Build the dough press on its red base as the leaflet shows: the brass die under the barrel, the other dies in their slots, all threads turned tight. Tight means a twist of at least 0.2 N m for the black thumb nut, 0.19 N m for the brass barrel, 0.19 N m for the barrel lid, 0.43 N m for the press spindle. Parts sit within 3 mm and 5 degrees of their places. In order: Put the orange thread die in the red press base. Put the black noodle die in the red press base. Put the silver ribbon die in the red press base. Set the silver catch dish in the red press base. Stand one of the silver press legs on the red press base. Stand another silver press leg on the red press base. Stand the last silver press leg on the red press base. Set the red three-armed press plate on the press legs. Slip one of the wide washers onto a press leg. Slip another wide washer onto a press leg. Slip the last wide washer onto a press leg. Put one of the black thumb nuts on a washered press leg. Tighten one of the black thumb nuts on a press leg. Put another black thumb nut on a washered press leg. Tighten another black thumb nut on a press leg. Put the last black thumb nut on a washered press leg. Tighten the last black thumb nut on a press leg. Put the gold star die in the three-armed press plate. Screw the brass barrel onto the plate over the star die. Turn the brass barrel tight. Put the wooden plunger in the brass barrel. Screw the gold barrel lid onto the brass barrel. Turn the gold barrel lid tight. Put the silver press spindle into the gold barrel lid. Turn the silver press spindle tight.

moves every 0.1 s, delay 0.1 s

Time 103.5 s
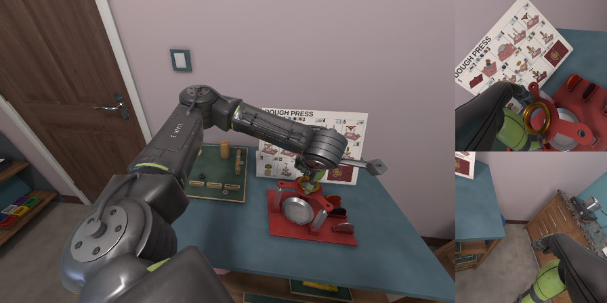C538 R625580236501600500578499563096t515488623i521606624m504606625r487607622l472604602e607568153 L562602342500600500459500409054t515487624i524418625m506419625r490457555l478458550e483545353 E551538

L499513499
L499506499
hold
hold
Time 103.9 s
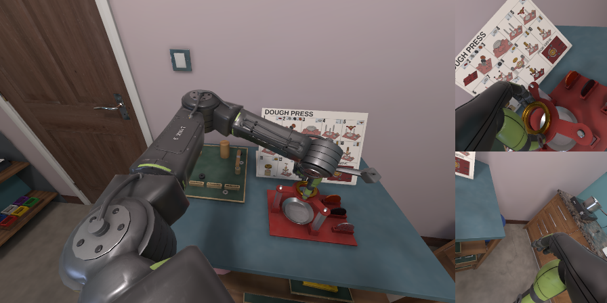C538 R625580236501600500578499563096t515488623i521606624m504606625r487607622l472604602e607568153 L562607342500600500459500409054t515488624i524418625m506419625r490457555l478458550e483548353 E551538

hold
L499500500t500485498i499508499m500508498
Lt500501500i500501500m500501500
Lt500502500i500498500m500498500
Lt500503500i500496500m500496500
Lt500508500i500492500m500492500r500501502l500501501
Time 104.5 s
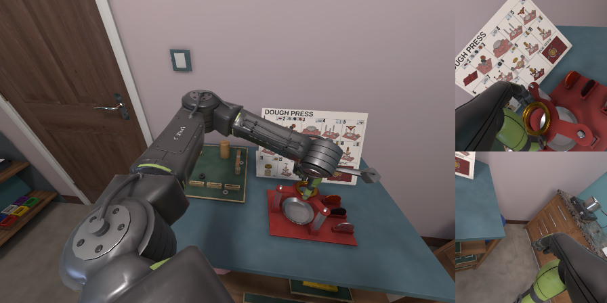C538 R625580236501600500578499563096t515488623i521606624m504606625r487607622l472604602e607568153 L562607342500600500459500409058t515490624i524416625m506418625r490457555l478458550e483548354 E551538

Lt500507500i500493500m500491500r500502506l501502505
L498495500t500503500i500498500m500492500r500501504l500502504
L498489500m500495500r500501503l501502504
L499487500t500498500m500501500r500501505l500501504
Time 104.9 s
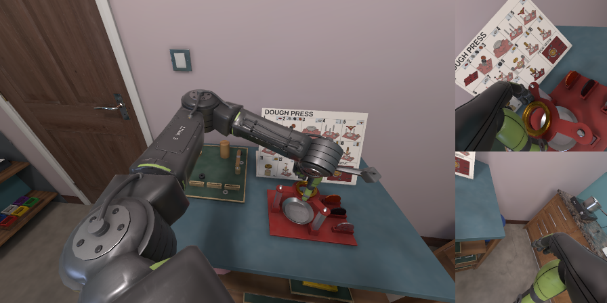C538 R625580236500600500578499563096t515488623i521606624m504606625r487607622l472604602e607568153 L562605342500600500459500409072t515496625i524410625m506408625r490459560l478460555e483548354 E551538

L499489500m500503500
L499493500m500504500r500500504l500499503
Ll501500502
hold
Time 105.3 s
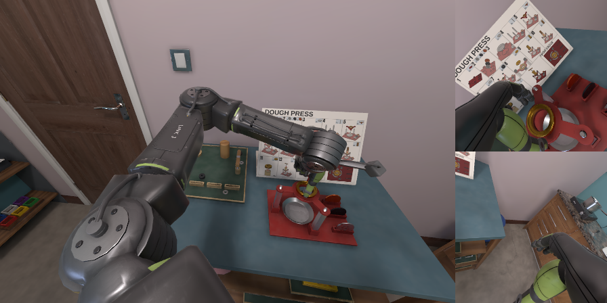C538 R625580236501600500578499563096t515488623i521606624m504606625r487607622l472604602e607568153 L562602342500600500459500409068t515495625i524411625m506411625r490460565l479461559e483546353 E551538

hold
Lm500501500
Lt500504500i498495500m499512498
Lt500510500i495489500m499530483
Lt500515499i494489500m500541461
Lt500513498i493489498m501530456
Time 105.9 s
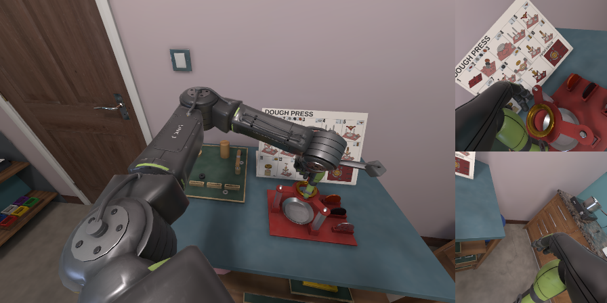C538 R625580236501600500578499563096t515488623i521606624m504606625r487607622l472604602e607568153 L562602342500600500459500409068t515502625i520403626m505435615r490460566l479461560e483546353 E551538

Li496494498m501513469
hold
Lm500500496
Lm500500498
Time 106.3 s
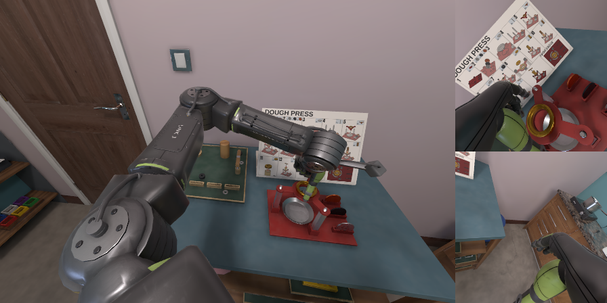C538 R625580236501600500578499563096t515488623i521606624m504606625r487607622l472604602e607568153 L562602342500600500459500409071t515512623i515395624m506456575r490460566l479461560e483546353 E551538

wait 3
L490492503500497500500t500492502i499507502
L480487506500492500500t500484500i499518497e487492501
L468490511500484500500t500483497i500517496e483493501
L458496515500475500500t500488493i500513490e479499502
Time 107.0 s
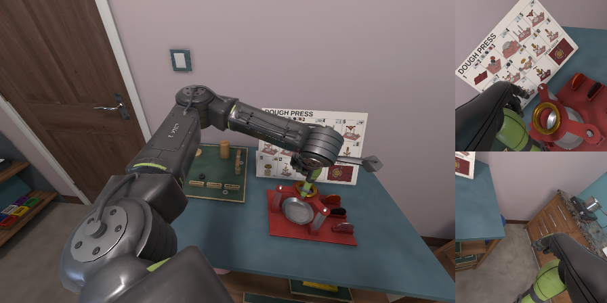C538 R625581236500600500578500563096t515488623i521606624m504606625r487607622l472604602e607568153 L558599343500600500464500407059t515504624i514404625m506456574r490460566l479461560e479545354 E551538

L453503516500470500500t501489486i502512485e478502502
L453506517500468501500t501489486i501511488e482505501
L454509516500466501500t501488490i501510494e482504501
L454512516500465501500t501488496i501508499e483496499
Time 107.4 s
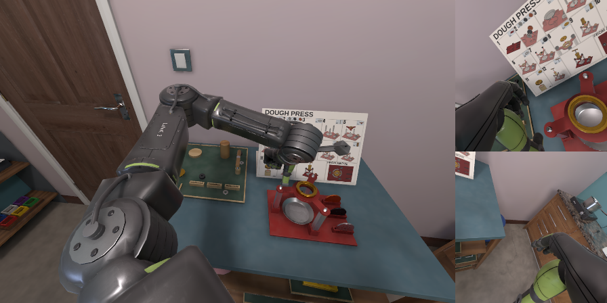C538 R625581236501600500578499563096t515488623i521606624m504606625r487607622l472604602e607568153 L539600350500600500506500400031t516486611i516424609m506456574r490460566l479461560e470545355 E551538

L454515516501464501500t501494499i501505500e486489497
L455517516501463501500i500503499e485493498
L457521515500464501500i500502500e485504499
L460525514500465501500
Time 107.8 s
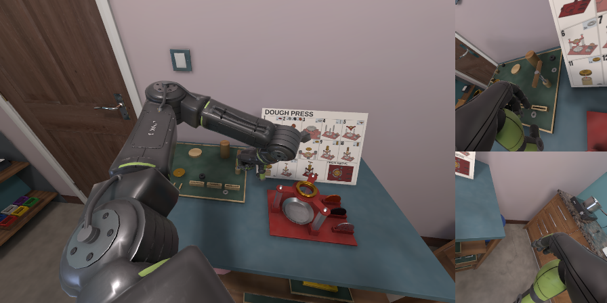C538 R625581236500600500578499563096t515488623i521606624m504606625r487607622l472604602e607568153 L519607357500600500557500418018t517477607i517431608m506456574r490460566l479461560e462543354 E551538

L463530513500466501500t499500499i500502500
L467534511500467501500t500495498i501506498m500500498r500500498l500500498
L474539508501470501500t500498499i500502499m501500500r499500500l500499500
L482541505501474500500t501498500i500498500m500500501r500500501l500500501
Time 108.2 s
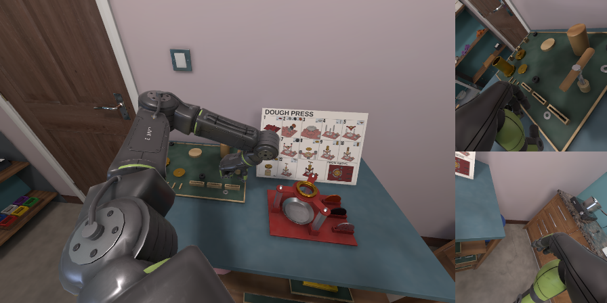C538 R625580236501600500578499563096t515488623i521606624m504606625r487607622l472604602e607568153 L503620363499600500590501457016t517476606i517434607m506456574r490460565l479461559e456550354 E551538

Re500501500 L491533502500483500500l500500501e498532500
L496523501500491500500t500500501e492543497
L496514500500495500500e492533496
L497506500
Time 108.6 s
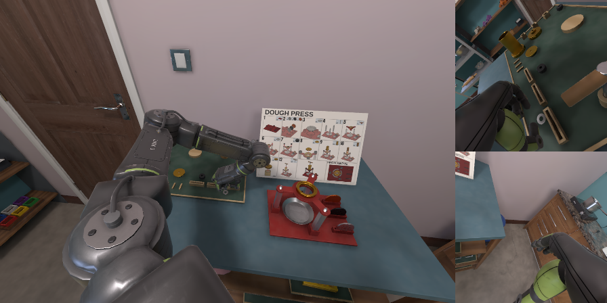C538 R625581236500600500578500563096t515488623i521606624m504606625r487607622l472604602e607568153 L499635365498600500599502484014t517474606i517432607m506456574r490460566l479461560e455563353 E551538

hold
hold
hold
hold
hold
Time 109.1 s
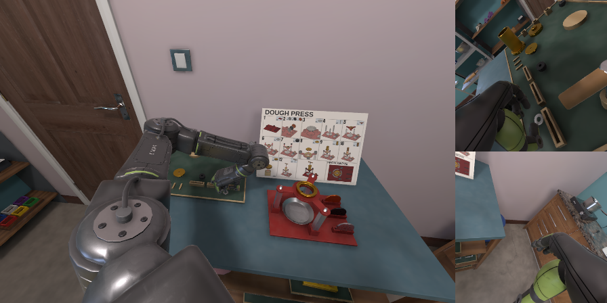C538 R625581236501600500578499563096t515488623i521606624m504606625r487607622l472604602e607568153 L498637365498600500599502486015t517474607i517432607m506456574r490460566l479461560e454567353 E551538

L500499498
hold
hold
Le499505499
hold
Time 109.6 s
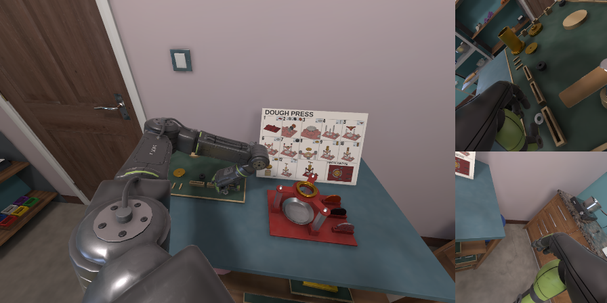C538 R625581236501600500578499563096t515488623i521606624m504606625r487607622l472604602e607568153 L498637365498600500599502486015t517474607i517432607m506456574r490460566l479461560e454567353 E551538

L499500499
L499504500
L499508501
L499509501
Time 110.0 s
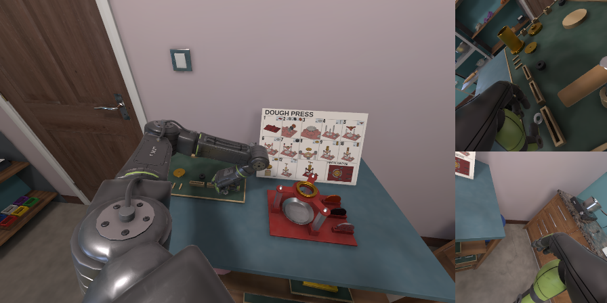C538 R625581236501600500578499563096t515488623i521606624m504606625r487607622l472604602e607568153 L498638365498600500599502486015t517474607i517432607m506456574r490460566l479461560e454568353 E551538

L499509500
L499510499
L499509499
L499505499
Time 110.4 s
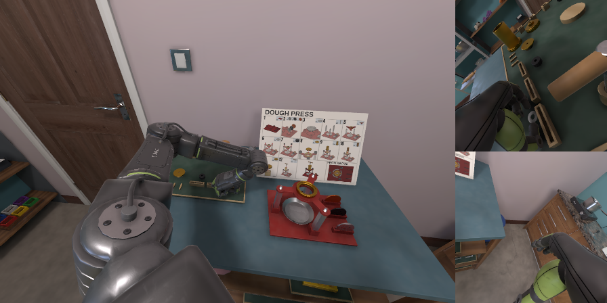C538 R625581236501600500578499563096t515488623i521606624m504606625r487607622l472604602e607568153 L498643365498600500599502486015t517474607i517432607m506456574r490460566l479461560e455570353 E551538

hold
hold
Lt500495500i500505500
hold
hold
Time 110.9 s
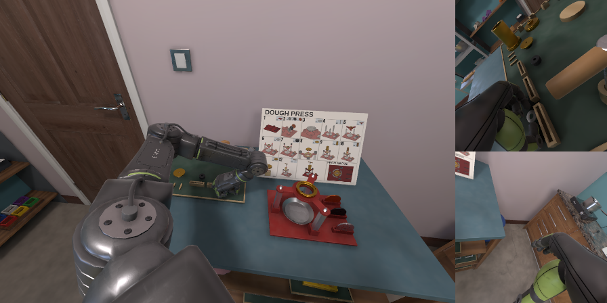C538 R625581236501600500578499563096t515488623i521606624m504606625r487607622l472604602e607568153 L498643365499600500599501486011t517472606i517434607m506456574r490460566l479461560e455571353 E551538

Li500504500
Li500504501
Li500500501
Lt500501499i500501499m500500499r500500499
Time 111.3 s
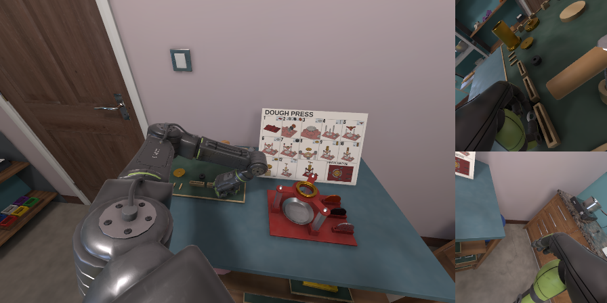C538 R625581236501600500578499563096t515488623i521606624m504606625r487607622l472604602e607568153 L498643365498600500599502486007t517470606i518437608m506457574r490460566l479461560e455571353 E551538

Lt500498499i500502499m500500497r500500497l500500497
Ll501500497
Lt501497499i501504499m500500497r500500497
Lm500500497r500500497l501499498
Lm500500497l500500498
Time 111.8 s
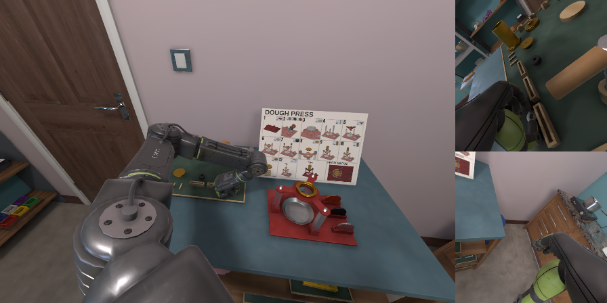C538 R625581236501600500578499563096t515488623i521606624m504606625r487607622l472604602e607568153 L498643365498600500599502486007t517469606i518437607m506456571r490460563l479461557e455571353 E551538

Lm500500497r500500497l500500498
L500499500m500500497r500500497l500500498
L500495500
L500490500m500499497r499499498l500499498
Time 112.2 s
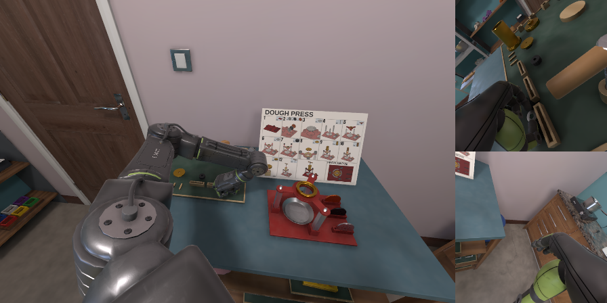C538 R625581236501600500578499563096t515488623i521606624m504606625r487607622l472604602e607568153 L498643365498600500599502486007t518469606i518437607m506456567r490460560l479460554e455571353 E551538

L501484499
L504478499500501500500
L514469498500503500500r500498499l500499499e507489503
L525463497500505500500e520478506
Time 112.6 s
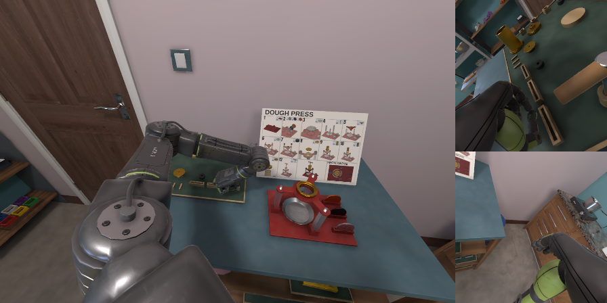C538 R625581236501600500578499563096t515488623i521606624m504606625r487607622l472604602e607568153 L499637365498600500599502485008t518469606i518437608m506455564r490459558l479459552e455569353 E551538

L535463495500507500500e531471507
Re500499499 L540465494501508500500e537471504
L543469494500508500500e540474501
L545472494500508500500e542474498
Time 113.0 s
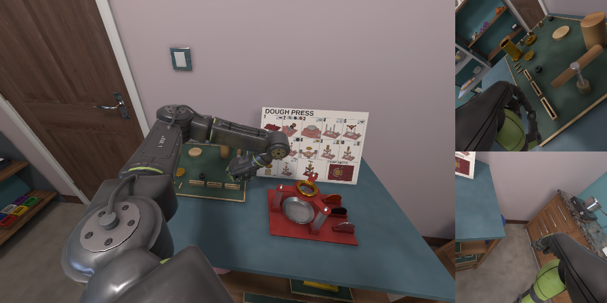C538 R625580236500600500578500563096t515488623i521606624m504606625r487607622l472604602e607568153 L513621363499600501597501475008t518469606i518437608m506455564r490457557l478459552e466557355 E551538

L546475494500508500500e545472494
L546476494500509500500e546468489
L547477494500509499500e547466484
L548479494500509499500e547468479
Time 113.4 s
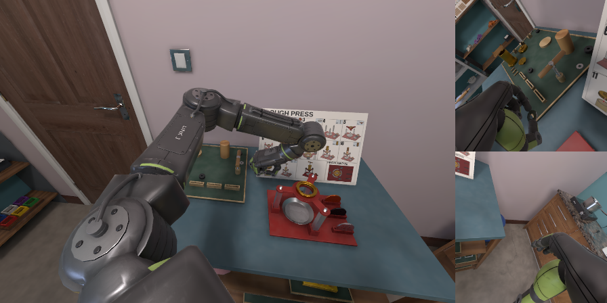C538 R625581236501600500578499563096t515488623i521606624m504606625r487607622l472604602e607568153 L534610361498600501593502463008t518469606i518437608m506455564r490457557l478459552e486545352 E551538

L548480494500508500500e547474475
L549481494501508500500e545487475
L549485494501508499500e542499476
L547489494500507499500e542504474
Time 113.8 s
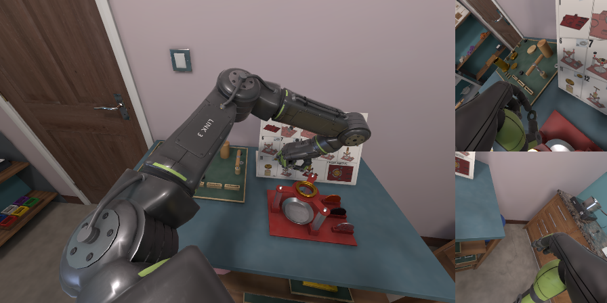C538 R625581236501600500578499563096t515488623i521606624m504606625r487607622l472604602e607568153 L555602359498600501588502452008t518469606i518437608m506455564r490457557l478459552e506534343 E551538

L536498496500504499500
L523506497500502499500
L509506499
L501502500
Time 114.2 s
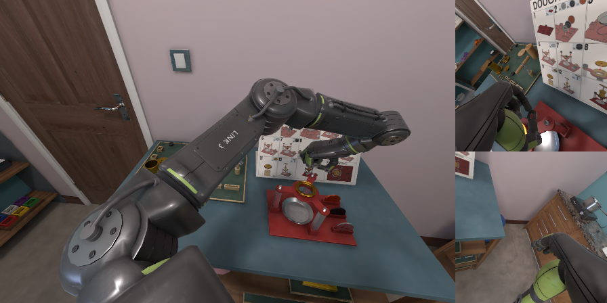C538 R625581236500600500578499563096t515488623i521606624m504606625r487607622l472604602e606568153 L572601357499600501584501446008t518469606i518437608m506455564r490457557l478459552e520537333 E551538

hold
hold
hold
hold
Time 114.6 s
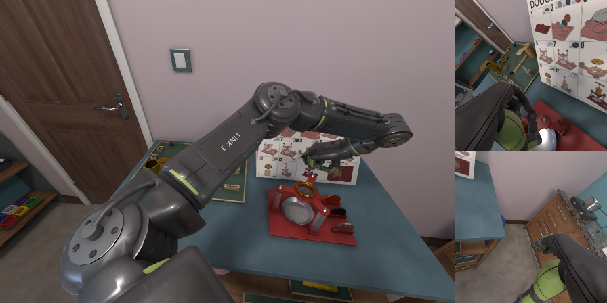C538 R625581236501600500578499563096t515488623i521606624m504606625r487607622l472604602e607568153 L573601356499600501584501446008t518469606i518437608m506455564r490457557l478459552e521538333 E551538

L498499501
L497499501
L497499501
hold
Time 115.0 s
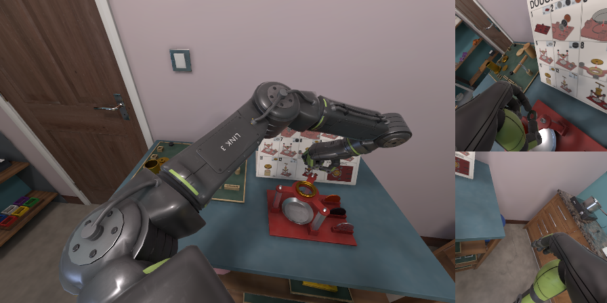C538 R625581236500600500578499563096t515488623i521606624m504606625r487607622l472604602e607568153 L573601357499600501584501446008t518469606i518437608m506455564r490457557l478459552e521538333 E551538

hold
L500500501500500501500
L502500501
L501501501
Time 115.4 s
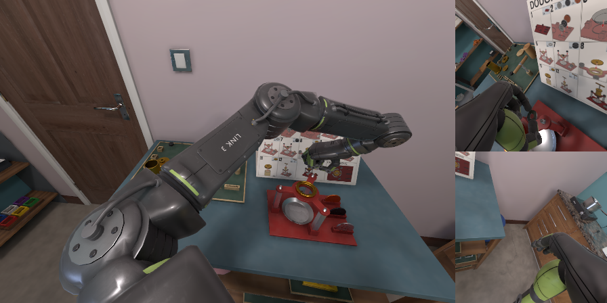C538 R625581236501600500578499563096t515488623i521606624m504606625r487607622l472604602e607568153 L573601357499600501584502446008t518469606i518437608m506455564r490457557l478459552e521538333 E551538

L499503500
L498507500
L498510500
L498512501
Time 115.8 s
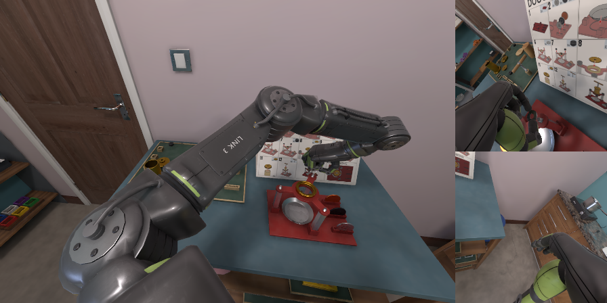C538 R625581236500600500578499563096t515488623i521606624m504606625r487607622l472604602e607568153 L574604357498600501584502446008t518469606i518437608m506455564r490457557l478459552e522540332 E551538

L498513500
L499513500
L499511500
L498506500
